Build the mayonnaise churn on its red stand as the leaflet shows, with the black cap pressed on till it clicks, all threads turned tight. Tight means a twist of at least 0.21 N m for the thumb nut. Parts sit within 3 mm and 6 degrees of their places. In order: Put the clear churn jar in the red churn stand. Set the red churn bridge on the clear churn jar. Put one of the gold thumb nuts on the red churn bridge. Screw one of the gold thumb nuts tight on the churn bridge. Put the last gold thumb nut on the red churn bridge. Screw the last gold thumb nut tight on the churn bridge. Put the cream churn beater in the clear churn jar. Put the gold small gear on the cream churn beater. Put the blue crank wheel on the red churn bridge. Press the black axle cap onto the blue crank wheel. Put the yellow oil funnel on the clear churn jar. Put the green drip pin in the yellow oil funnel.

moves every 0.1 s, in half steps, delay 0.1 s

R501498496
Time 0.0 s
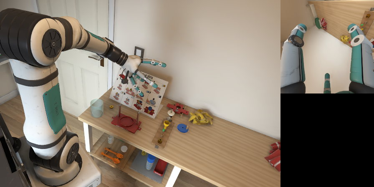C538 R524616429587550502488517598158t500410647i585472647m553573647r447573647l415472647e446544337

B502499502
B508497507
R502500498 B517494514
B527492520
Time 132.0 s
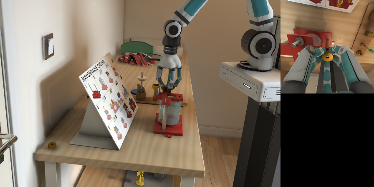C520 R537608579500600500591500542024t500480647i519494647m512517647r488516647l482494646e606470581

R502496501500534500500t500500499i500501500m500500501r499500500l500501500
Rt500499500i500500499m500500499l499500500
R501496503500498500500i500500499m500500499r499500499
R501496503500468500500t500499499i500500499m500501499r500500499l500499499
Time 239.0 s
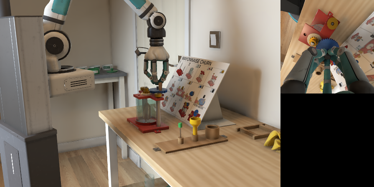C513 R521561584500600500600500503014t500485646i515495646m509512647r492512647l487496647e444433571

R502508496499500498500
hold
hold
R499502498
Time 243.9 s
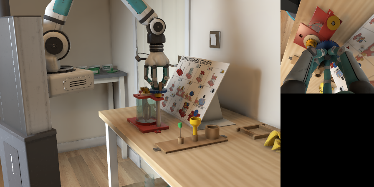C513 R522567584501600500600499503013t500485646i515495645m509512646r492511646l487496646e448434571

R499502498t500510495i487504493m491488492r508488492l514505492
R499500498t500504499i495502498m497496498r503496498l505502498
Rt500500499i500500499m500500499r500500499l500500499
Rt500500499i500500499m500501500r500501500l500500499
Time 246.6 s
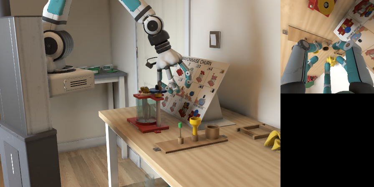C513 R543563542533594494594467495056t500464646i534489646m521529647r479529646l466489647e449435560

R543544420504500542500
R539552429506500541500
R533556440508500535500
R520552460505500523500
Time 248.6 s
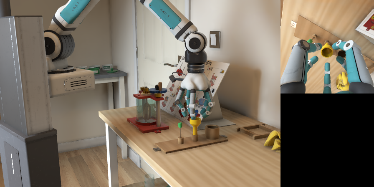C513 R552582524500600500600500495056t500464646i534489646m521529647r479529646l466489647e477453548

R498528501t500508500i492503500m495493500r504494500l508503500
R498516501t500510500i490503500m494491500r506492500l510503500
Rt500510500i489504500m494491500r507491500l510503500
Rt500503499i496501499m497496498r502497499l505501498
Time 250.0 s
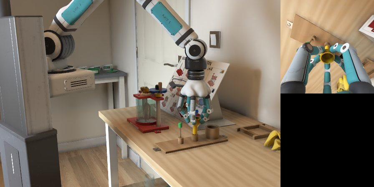C513 R552585524500600500600500495035t500475646i524492645m515520646r485521646l477492646e479455547

R489434509500496500500
R481416519500492500500
R464412534500488500500
R451420546500484500500
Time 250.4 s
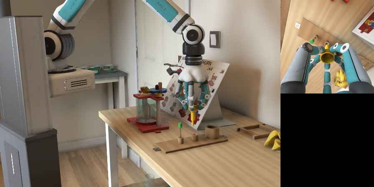C513 R548569528500600500600500501035t500475646i524492645m515520646r485521646l477492646e469446551

R443430556500482500500
R440436563500478500500
R435444566501476502500
R431450568501474502500
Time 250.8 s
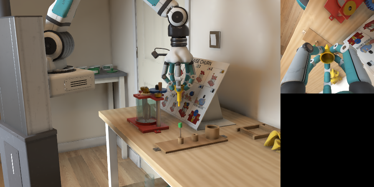C513 R537557539501600500599499514035t500475646i524492645m515520646r485521646l477492646e457438557

R430456569501472502500
R431462571500472500500
R429468572501470502500
R427474573501468502500
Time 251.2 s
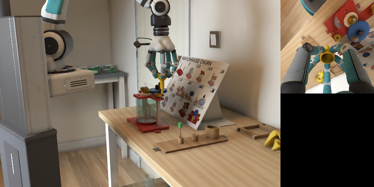C513 R520547556500600499593500537035t500475646i524492645m515520646r485521646l477492646e434431565

R427484573501468502500
R427496573501466502500
R435516566501468502500
R447536556503472501500
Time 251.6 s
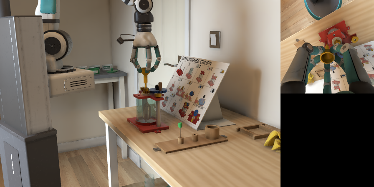C513 R505547572500600499581500558035t500475646i524492645m515520646r485521646l477492646e419430566

R469544533503482501500
R488538515
R497522502
R500508500500500500500
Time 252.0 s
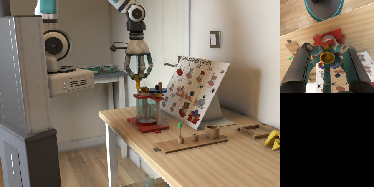C513 R501554576500600500576500565035t500475646i524492645m515520646r485521646l477492646e420430566

hold
hold
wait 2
R501500497
R502500496i488503495m491489494r508489494
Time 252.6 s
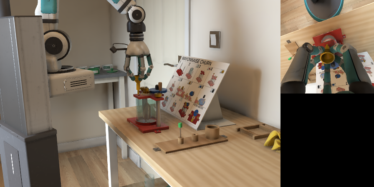C513 R501555576500600500576500565035t500475646i524492645m515520646r485521646l477492646e421430566

hold
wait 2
R499500498
R502502499503500501500
R502504499
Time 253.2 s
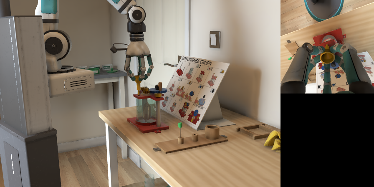C513 R501555576500600500576500565035t500475646i524492646m515520646r485521646l477492646e421430566

R502504499
R499506498
R499508498
R499510498
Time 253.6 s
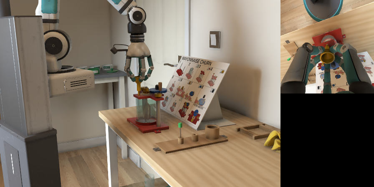C513 R501556576500600501576499565034t500475646i524492646m515520646r485521645l477492646e422429567

R502500499
hold
hold
R499500498
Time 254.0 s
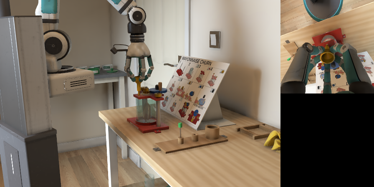C513 R501556576500600501576499565034t500475646i524492646m515520646r485521645l477492645e422430567

hold
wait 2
R499498498
R499496498
R500494500
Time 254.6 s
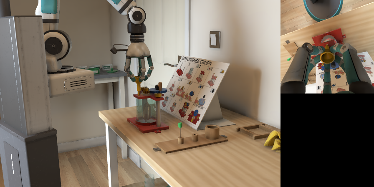C513 R501555576500600501576499565034t500475646i524492646m515520646r485521645l477492645e422430566

R500494500
hold
Ri487503494r507489494l512504495
hold
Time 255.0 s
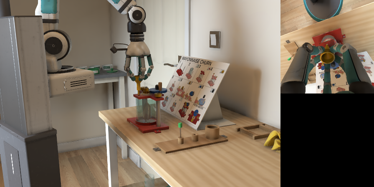C513 R501555576500600501576499565034t500475646i524492646m515520646r485521645l477492646e421430566

hold
hold
R501500497501500502500
R501502497
R502504499
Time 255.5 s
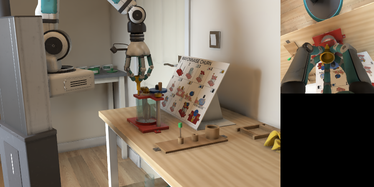C513 R501555576499600501576500565034t500475646i524492646m515520646r485521645l477492646e422430566

R502504499
R500506500
R499508498
R499510498
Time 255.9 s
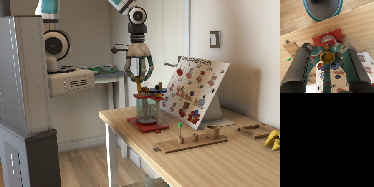C513 R501556576499600501576500565034t500475646i524492646m515520646r485521645l477492646e423430567

R502510499
R502510499
R500508500
R499508498
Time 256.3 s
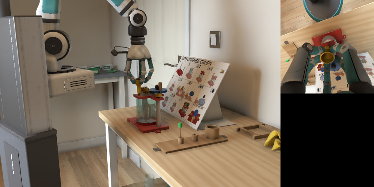C513 R501558576499600501576500565034t500475646i524492646m515520646r485521645l477492646e425430567

R499510498
R500510500
R500506500
hold
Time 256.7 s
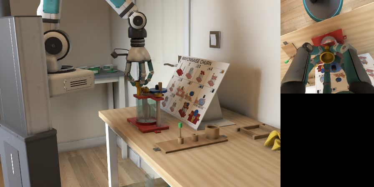C513 R501561576499600501576500565034t500475646i524492646m515520646r485521645l477492646e427430567

hold
Rt500505498i494502497m495495497r504495497l506502497
Rt500500499i499500500m500499500r500499500l501500500
Rt500499500i501500500m500501500r500501500l499500500
Rm500501500
Rt500499500i501500500m500501500r500501500l499500500
Rm501501500r499501500
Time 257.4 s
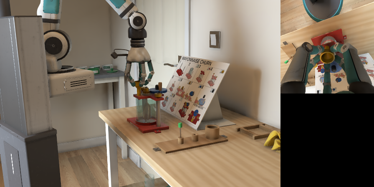C513 R501561576499600501576500565039t500473646i526492646m516522646r484522646l475492646e427430567

Rt500495500i505498500m503504500r497504500l495498500
Rt500494500i506498500m504505500r496505500l493498500
hold
hold
R501478497t500501500i499500500m499499500r500500501l502501500
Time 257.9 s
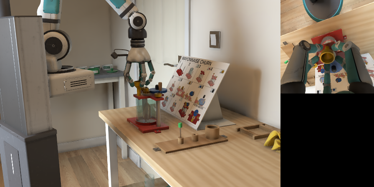C513 R501561576499600501576500565050t500467646i531490646m520526646r480527646l469490646e427430567

R501458495502500499500t500505500i495502500m496495500r503496500l506502500
R512450478502506492500t500508500i491503500m494493500r505493500l509503500
R523458458501512486500t500504500i496501500m497496500r506492500l504501500
R537476435499518472500t500504500i496501500m497496500r503497500l505502500
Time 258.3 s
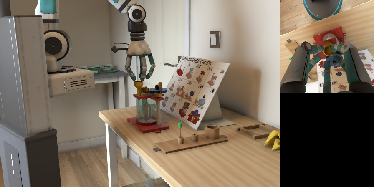C513 R504552572505600502579495561037t500473646i525492646m515521647r484522646l475492647e419430566

R547496420498522459500i499500500m499499500r501499500l501500500
R548510414498522454500t500503499i495502498m497496498r502497498l505502498
R550520413494520456500t500500501i499500500m499499500r500499500l501500500
R553528411491518470500t500499500m499499500l501500500
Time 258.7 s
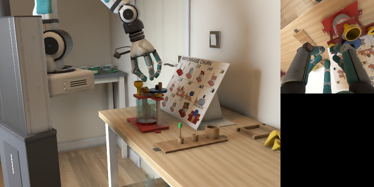C513 R515553554535594498582471549031t500476646i522493646m513518646r486519646l478493646e416430567

R556534412492516486500t500504499i495502498m497495498r503496498l505502498
R558542411495514503500t500501500i500500501m500500501r500500501l500500501
R557546413500512516500t500501499i498501499m499499499r501499499l502501499
R553550418504510530500t500504498i494502497m496495497r504495497l506502497
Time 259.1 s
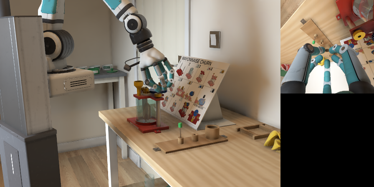C513 R527561535534594492587472541028t500477646i521493646m512517646r487518646l480493646e436431561

R550554425508510540500t500500501i501500501m501502501r500501501l499499501
R545562432512508542500l497499502
R538568444511506538500m503504502
R524560462507502524500r499501501
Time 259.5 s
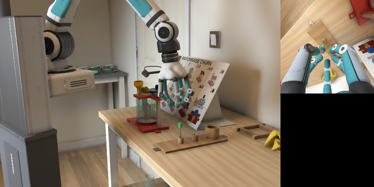C513 R536574521505600499594496535029t500477647i521493646m513518646r487518646l479493646e463443549

R510546482504500510500
R501524495501500502500
hold
hold
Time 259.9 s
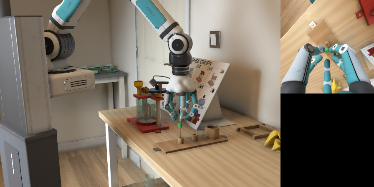C513 R537581518500600500594500534030t500477647i522493647m513519646r487519647l479493647e470447546

R498498501
hold
hold
R498498504
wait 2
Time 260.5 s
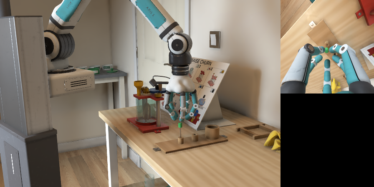C513 R537581519500600500594500534030t500477647i522493647m513519646r487519647l479493647e469447546

hold
R497512499
R496526498t500502500i498501500m499499500r501498500l502501500
R496534498t500505500i495502500m497496500r503495500l505502500
R497530499t500505500
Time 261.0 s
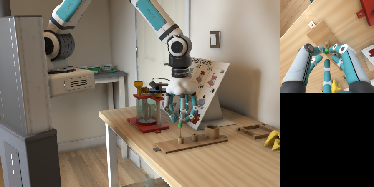C513 R537584518500600500594500534029t500477647i522493647m513518646r487518647l479493647e471449545

R498516501500502500500t500505500i495502500m497496500r504495500l505502500
Rt500505500i495501500m497496500r504495500l505502500
Rt500505500i495501500m497496500r504495500l505502500
Rt500505500i494502500m497496500r504495500l506502500
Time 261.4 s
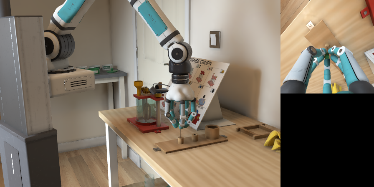C513 R537588518500600500594500534015t500485647i515495647m510513647r491512647l485496647e473451544

Rt500506499i494502499m497495499r504494499l506502499
Rt500502499i498501499m499498499r502497498l502500499
Rt500504497i493502496m496495497r505493495l507502496
Rt500508495i488503493m494491494r507489492l511503493
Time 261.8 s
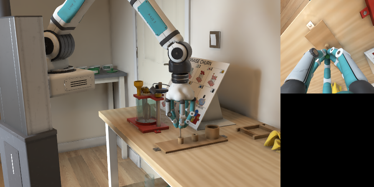C513 R537588518500600500594500534011t500487648i513496648m508511647r493511648l488496648e473450544

Rt500510494i486504491m492489492r509487491l514504491
Rl513504492
R498494501m493491493
R498480501t500509495
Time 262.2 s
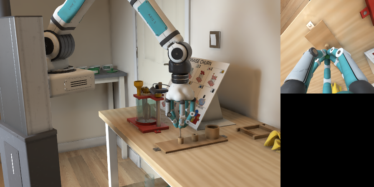C513 R537588518500600500594500534009t500487647i513496647m508510646r493510647l489496647e473450544

R498460501
R494434506500498500500
R489416513500496500500
R479410531500492500500
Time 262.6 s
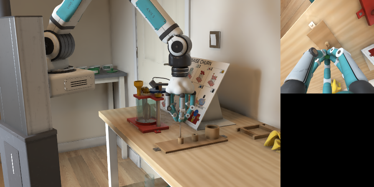C513 R537580519500600500594500534009t500487647i513496647m508510646r493510647l489496647e469447546

R472412546500488500500
R464418557500486500500
R459426563501486502500
R456434569501484502500
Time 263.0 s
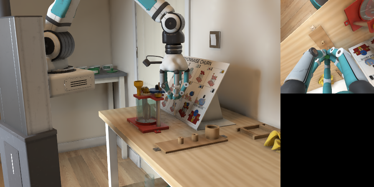C513 R530560529501600500590500543009t500487647i513496647m508510646r493510647l489496647e451436556

R455440572500480500500
R453444573500478500500
R451448577501478502500
R450454580501476502500
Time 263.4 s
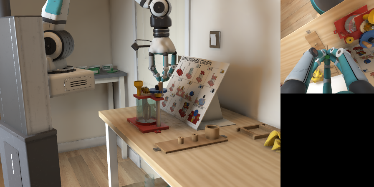C513 R521547545501600499583500555009t500487647i513496647m508510646r493510647l489496647e434431564

R450458580501474502500
R449462581501472502500
R450468582501472502500
R450482580501470502500
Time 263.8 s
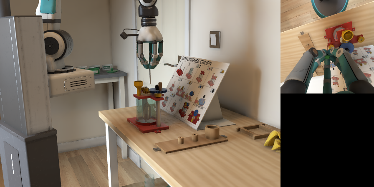C513 R511539560500600499573500569009t500487647i513496647m508510646r493510647l489496647e421430566

R455496572503472501500
R470518551503480501500l512505492
R484538528501488502500
R495546510
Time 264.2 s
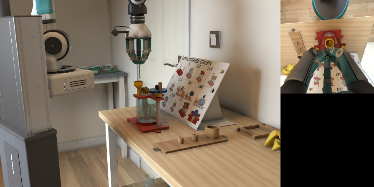C513 R501539576500600500558500582009t500488646i512496647m508510646r493510647l489497647e413430565

R501540502
R502524499502500499500
hold
hold
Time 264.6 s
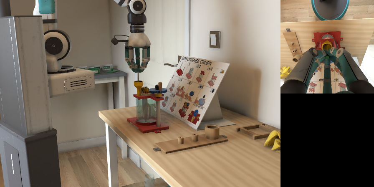C513 R501547576500600500557500582009t500488646i512496647m508510646r493510647l489497647e416430566

hold
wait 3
R501500497
hold
hold
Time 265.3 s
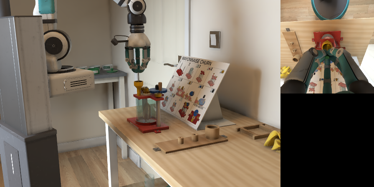C513 R501547576500600500557500582009t500488646i512496647m508510646r493510647l489497647e416430566

hold
R502502499
R502506499497500499500
R502510499i486503493r508487491l512505493
R499510498
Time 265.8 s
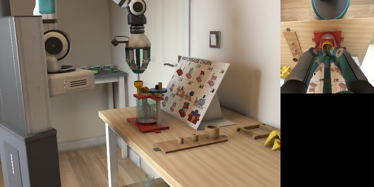C513 R502548576500600499557501582009t500488647i512496647m508510646r493510647l489497647e417430566

R499506498
hold
R500502500
hold
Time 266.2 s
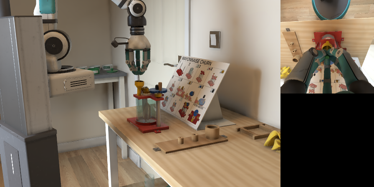C513 R501549576500600499557501582009t500487647i512496647m507510646r493510647l489497647e418430566

R501506497
R501508497
R499510498
R500510500
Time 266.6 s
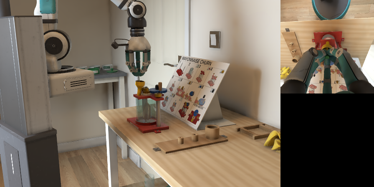C513 R501551576500600499557501582009t500487647i512496647m507510646r493510647l489497647e419430566

R502510499
R502508499
R499510498
R499510498
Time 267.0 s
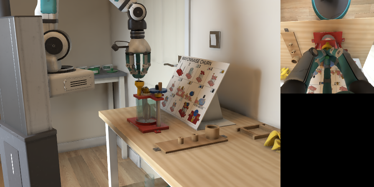C513 R501553576500600499557501582009t500487647i512496647m507510646r493510647l488497647e420430566

R502510499
R502510499i486503491m494491494
R500510500
R499510498
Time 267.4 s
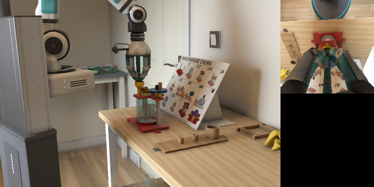C513 R502555576500600499557501582009t500487647i512496647m507510646r493510647l488497647e422430567

R499508498
hold
hold
hold
R502498499t500504498i493502497m497495498r504493496l506502497
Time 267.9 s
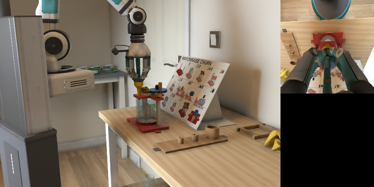C513 R501556576500600499557501582009t500487647i512496647m508511646r493510647l488497647e423430567

Rt500501500i499500500m500499500r500499500l501500500
Rt500499500i501500500m500501500r500501500l499500500
Rm500501499r500501499
Rt500499499i501500499m500501499r500501499l499500499
Rm501501499r499501499
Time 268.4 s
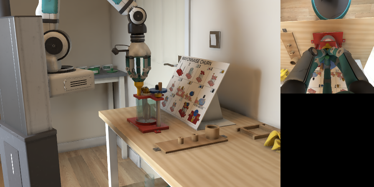C513 R502556576500600499557501582013t500486647i514496647m508512646r492511647l487496647e423430567

Rt500495500i505498500m503504500r497504500l495498500
Rt500493500i506498500m504505500r495507499l494498500
Ri505498500m503503501r496506500l495498500
Rr496505500
Rt500500501r499501500l498499500
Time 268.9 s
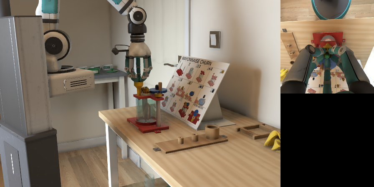C513 R502556576500600499557501582025t500479646i519494646m512516646r488517646l482494646e423430567

R499496498t500501500r500499500
R499480498
R498460501t500498500i502499500m501502500r499501500l498499500
R499446510501496497500t500494500i505498500m503505500r497504500l494498500
